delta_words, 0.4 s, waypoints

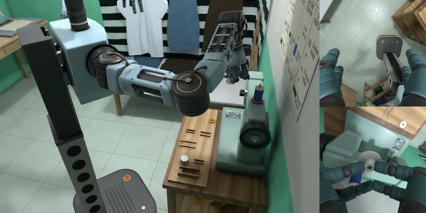R 253 488 797, 19 98 1, -12 1 99, 9, tips 19 -17 107, 19 8 107, -19 5 107, -19 -6 107. L -154 344 1309, 0 100 0, 48 0 -88, 112, tips 19 66 131, 19 -66 131, -19 -66 131, -19 66 131. Base. Camera 819, -3 59 80, 100 5 0

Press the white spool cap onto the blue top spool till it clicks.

R right 87 up 17 near 28 ccw 7 close 9t500505497i500493494m500491494r500508494 L right 1 tipaway 0 B500500500
